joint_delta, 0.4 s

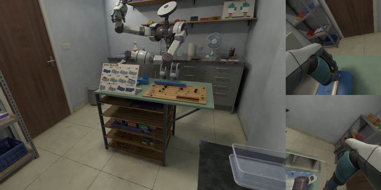R joints 114 47 -57 104 -104 107 -131, 649 -221 1495, 0 0 -100, 100 0 0, 119, tips 21 -14 152, 30 130 154, 6 130 155. L joints 67 7 -68 86 31 -71 36, 696 -239 927, 0 1 -100, -83 55 0, 9, tips 21 -41 153, 33 -69 155, 9 -72 155. Torso joints 543. Base. Camera 1834 1043 1395, -70 -58 -41, -63 78 -4

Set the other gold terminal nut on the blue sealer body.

Rt500500500 L497501499505497499503491t501487496i499504498m500508496 B500500500
